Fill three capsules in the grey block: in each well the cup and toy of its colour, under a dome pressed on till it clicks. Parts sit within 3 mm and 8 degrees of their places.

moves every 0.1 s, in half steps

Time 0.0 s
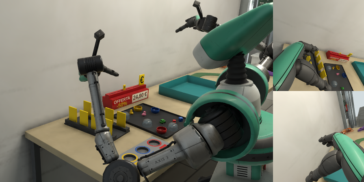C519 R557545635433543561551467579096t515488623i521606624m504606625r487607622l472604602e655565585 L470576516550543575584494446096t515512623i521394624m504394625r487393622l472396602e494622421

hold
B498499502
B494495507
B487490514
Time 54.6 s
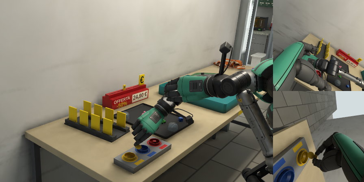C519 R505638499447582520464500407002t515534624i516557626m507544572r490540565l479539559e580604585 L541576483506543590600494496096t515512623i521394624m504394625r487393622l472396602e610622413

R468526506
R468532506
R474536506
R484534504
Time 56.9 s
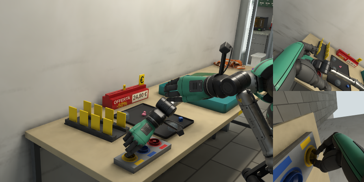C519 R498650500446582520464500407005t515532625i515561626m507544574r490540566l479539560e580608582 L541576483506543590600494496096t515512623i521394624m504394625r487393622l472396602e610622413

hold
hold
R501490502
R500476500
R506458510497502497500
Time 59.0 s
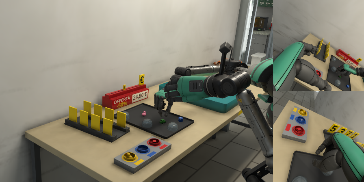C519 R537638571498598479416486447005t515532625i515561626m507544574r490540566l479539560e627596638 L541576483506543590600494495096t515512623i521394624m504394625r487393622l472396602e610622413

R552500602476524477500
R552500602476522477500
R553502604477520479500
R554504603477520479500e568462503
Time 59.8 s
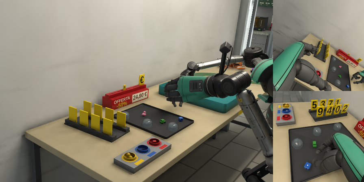C519 R557640609512586450403499474005t515532625i515561626m507544574r490540566l479539560e655580641 L541576483506543590600494496096t515512623i521394624m504394625r487393622l472396602e610622413

R526510548493504494500
R516508530
R508504514
hold
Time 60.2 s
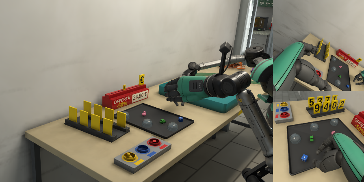C519 R560642614513585448403500475005t515532625i515561626m507544574r490540566l479539560e657579641 L541576483506543590600494496096t515512623i521394624m504394625r487393622l472396602e610622413

hold
R502506484t500498500i500502500
R503514471t500493500i499507500
R504524457500502500500t500491500i499509500
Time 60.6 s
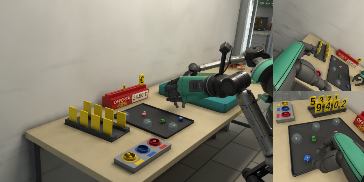C519 R560644611513585448403500475011t515528625i515565626m507544574r490540566l479539560e657579641 L541576483506543590600494496096t515512623i521394624m504394625r487393622l472396602e610622413

R504530455t500493500
R503536460
R501536471
R502534484
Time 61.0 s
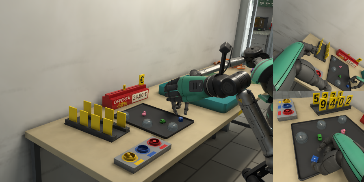C519 R561651603513585448403500476019t515523625i515570626m507544574r490540566l479539560e656580641 L541576483506543590600494496096t515512623i521394624m504394625r487393622l472396602e610622413

R501530493
R501522497
R500516500
hold
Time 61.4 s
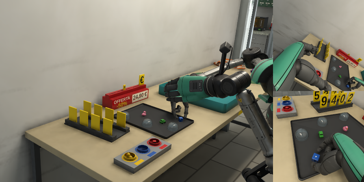C519 R561655603512585448403500476019t515523625i515570626m507544574r490540566l479539560e655581641 L541576483506543590600494496096t515512623i521394624m504394625r487393622l472396602e610622413

hold
R500500500
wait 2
Rt500507500i500493500
hold
Ri500493500
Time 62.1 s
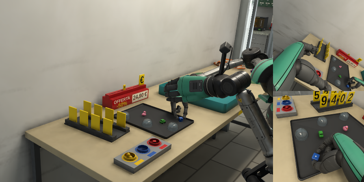C519 R561655603512585448403500476010t515529625i515565626m507544574r490540566l479539560e655581641 L541576483506543590600494496096t515512623i521394624m504394625r487393622l472396602e610622413

Rt500505500i501493500
Rt500505500i501493500
Rt500502499i500496499
Rt501503499i501496498m500500499r500500499l500500499
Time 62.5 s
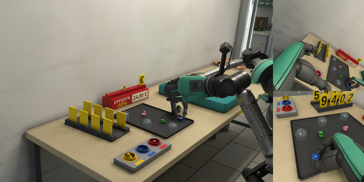C519 R561655603512585448403500476008t515530625i515561626m507544574r490540566l479539560e655581641 L541576483506543590600494496096t515512623i521394624m504394625r487393622l472396602e610622413

Rm500500498r500501498l500500498
R500492500m500500497
R500478500r500501498l500500498
R494458491
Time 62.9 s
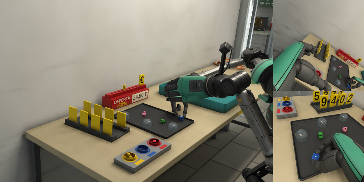C519 R561653603512585448403500476008t515529625i516561625m507544571r490541564l479539557e655581641 L541576483506543590600494496096t515512623i521394624m504394625r487393622l472396602e610622413

R487440479
R475436458
R459444437
R446460418
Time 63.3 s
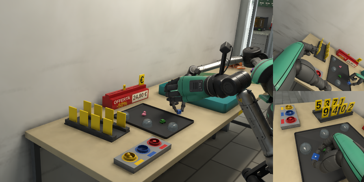C519 R555641594513585448403500476008t515529625i516561625m507544571r490541563l478539557e653580641 L541576483506543590600495496096t515512623i521394624m504394625r487393622l472396602e610622413

R438474411
R437484409
R439492406
R439496406
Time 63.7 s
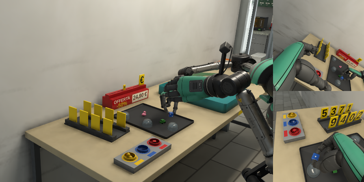C519 R543638575513585448403500476008t515529625i516561625m507544571r490541563l478539557e639589641 L541576483506543590600494496096t515512623i521394624m504394625r487393622l472396602e610622413

R438498406
R439498408
R437500409500502500500
R437500409e412540453
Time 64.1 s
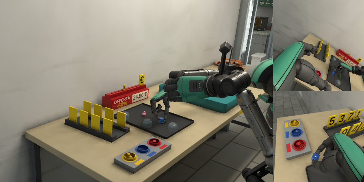C519 R530638557513585448403500476008t515529625i516561625m507544571r490541563l478539557e621601635 L541576483506543590600494496096t515512623i521394624m504394625r487393622l472396602e610622413

R439500408e414530446
R439500408
R440500410
R445502417
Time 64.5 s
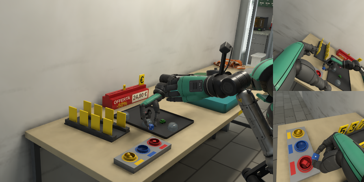C519 R518638538513585448403500476008t515529625i516561625m507544571r490541563l478539557e604607623 L541576483506543590600494496096t515512623i521394624m504394625r487393622l472396602e610622413

R450500425
R461500440
R472500457
R483500474
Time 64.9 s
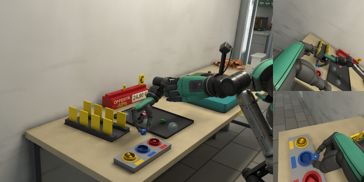C519 R510638527513585449403500476008t515529625i516561625m507544571r490541563l478539557e594609612 L541576483506543590600494496096t515512623i521394624m504394625r487393622l472396602e610622413

R493500488
hold
hold
hold
hold
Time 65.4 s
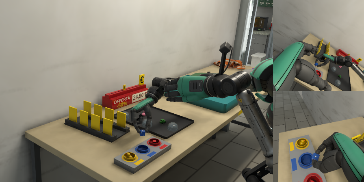C519 R510638526512585449403500476008t515529625i516561625m507544571r490541563l478539557e593609611 L541576483506543590600494496096t515512623i521394624m504394625r487393622l472396602e610622413

R502504488
R503510475
R504518462
R505524459e489506483
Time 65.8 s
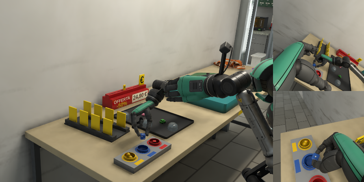C519 R510640521512585449403500476008t515529625i516561625m507544571r490541563l478539557e592610608 L541576483506543590600494496096t515512623i521394624m504394625r487393622l472396602e610622413

R504532468e492508486
R503532480e496510489
R501530491e501512493
R501526497e503510497
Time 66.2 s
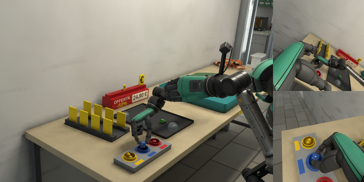C519 R511647517512585449403500476008t515529625i516561625m507544571r490541563l478539557e591612606 L541576483506543590600494496096t515512623i521394624m504394625r487393622l472396602e610622413

R502520499e502508499
R500514500e502504499
hold
hold
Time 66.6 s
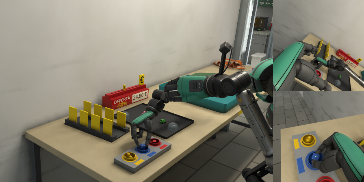C519 R511649517512585448403500476008t515529625i516561625m507544571r490541563l478539557e592613606 L541576483506543590600494496096t515512623i521394624m504394625r487393622l472396602e610622413

hold
hold
Ri500498500m500500499r500500499
Rt500501500i500499500r500500499
Rt500499500i500501500m500500501r500500501
